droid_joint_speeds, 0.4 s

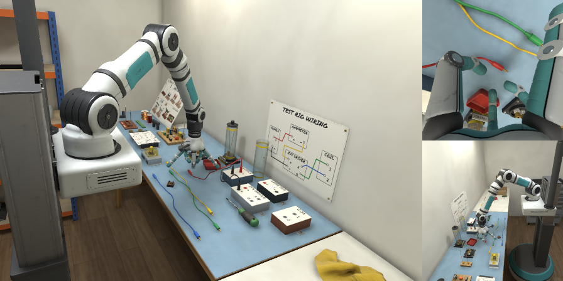R joints -34 53 92 0 34 -31, 534 317 45, 0 0 -100, 43 90 0, 45, tips 0 -30 132, 113 -37 129, 18 24 132, -18 25 133, -113 -37 129. Torso joints 784. Base. Camera -39 -802 665, 47 80 -36, 87 -48 7

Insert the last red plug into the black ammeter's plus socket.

[0.00, 0.00, 0.06, -0.02, -0.04, 0.06, 0.72, 0.000, 0.000, 0.000, 0.000, 0.000, 0.000, 0.000, 0.000, 0.000, 0.000, 0.000, 0.000, 0.000, 0.000, 0.000, 0.000, 0.000, 0.000, 0.000]
